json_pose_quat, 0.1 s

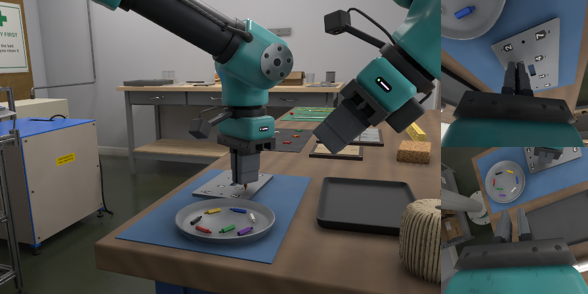R 695 -172 131, -13 68 -73, 99 14 -5, 14. L 768 9 32, 0 0 -100, 31 95 0, 5. Camera 249 -349 224, 77 60 -22, 62 -79 -2
{"right": {"position": [0.695, -0.172, 0.131], "rotation": [0.293, -0.618, -0.694, -0.226], "gripper": 0.014}, "left": {"position": [0.768, 0.009, 0.032], "rotation": [0.002, -0.159, -0.987, 0.000], "gripper": 0.005}}

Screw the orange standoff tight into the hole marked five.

{"left": {"rotation": [0.002, -0.129, -0.992, 0.000], "gripper": 0.013}}
